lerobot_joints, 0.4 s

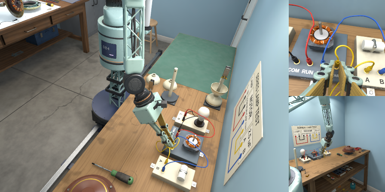R joints -35 58 100 92 30 -141, 677 657 77, 0 60 -80, 100 0 -1, 11. Torso joints 227. Base. Camera 1270 711 840, -71 -25 -66, -40 91 10
{"j1.pos": -35.0, "j2.pos": 57.5, "j3.pos": 100.3, "j4.pos": 91.8, "j5.pos": 29.6, "j6.pos": -140.6, "grip.pos": 6, "t1.pos": 227.0, "forward.pos": 0.0, "left.pos": 0.0, "turn_left.pos": 0.0}

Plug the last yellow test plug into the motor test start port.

{"j1.pos": -35.1, "j2.pos": 58.3, "j3.pos": 100.5, "j4.pos": 94.6, "j5.pos": 29.5, "j6.pos": -143.8, "grip.pos": 0, "t1.pos": 227.0, "forward.pos": -0.1, "left.pos": 0.0, "turn_left.pos": 0.0}
